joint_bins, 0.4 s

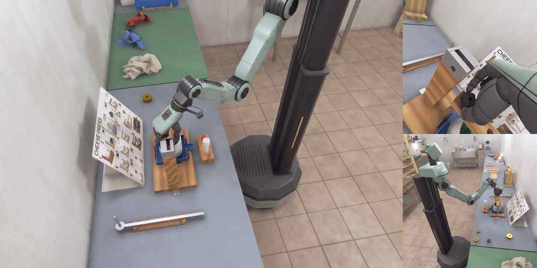R joints -45 36 93 -11 -93 13, 581 467 1062, 1 0 -100, 89 46 1, 22, tips 15 27 149, 25 83 150, 8 54 83, -13 51 75. Torso joints 698. Base. Camera 436 1217 1969, 1 -66 -75, -100 2 -3

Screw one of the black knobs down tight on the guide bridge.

128 128 128 128 128 128 6 122 138 128 135 118 127 128 128 128 128 128 128 128 128 128 128
